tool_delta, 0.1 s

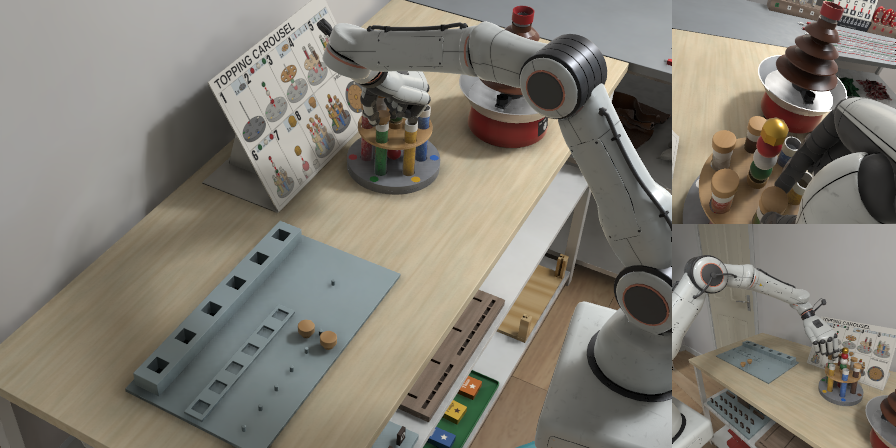R 100 1118 1622, -14 95 27, 87 -1 49, 10, tips 21 46 176, 22 90 178, 9 64 89, -15 61 80, -31 59 73. Base. Camera 1290, 0 66 76, 100 0 0

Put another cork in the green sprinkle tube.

R498500504500500500490t501511497i502488497m500500500r500500500l501499501 B500500500
